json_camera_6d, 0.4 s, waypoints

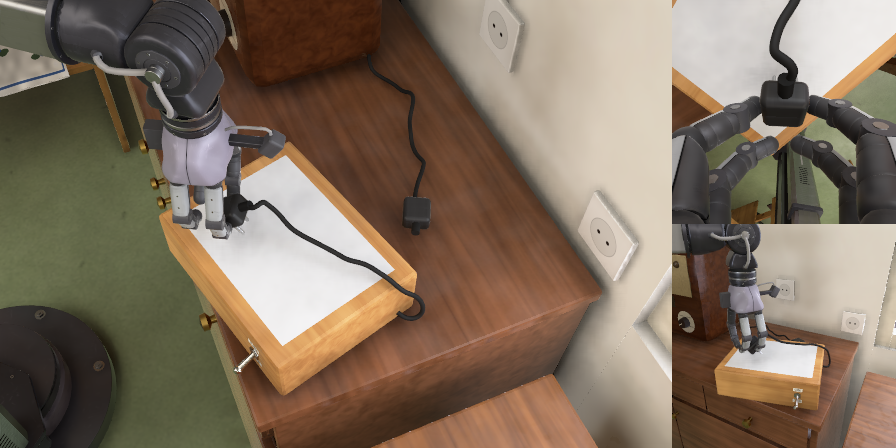R -141 -20 892, 0 57 82, -12 81 -57, 31, tips 19 -23 147, 18 24 147, -18 13 144, -18 -13 144. Camera 854, -1 -57 -82
{"arm": {"position": [-0.141, -0.020, 0.892], "rotation": [0.993, 0.093, -0.070, -0.116, 0.815, -0.568], "gripper": 0.031, "thumb": [0.019, -0.023, 0.147], "index": [0.018, 0.024, 0.147], "middle": [-0.018, 0.013, 0.144], "ring": [-0.018, -0.013, 0.144]}}

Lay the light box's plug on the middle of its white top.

{"arm": {"position": [-0.101, -0.009, 0.884], "rotation": [0.909, -0.347, 0.231, 0.417, 0.743, -0.523], "gripper": 0.016, "thumb": [0.019, -0.017, 0.145], "index": [0.018, 0.015, 0.145], "middle": [-0.018, 0.016, 0.145], "ring": [-0.018, -0.016, 0.145]}}
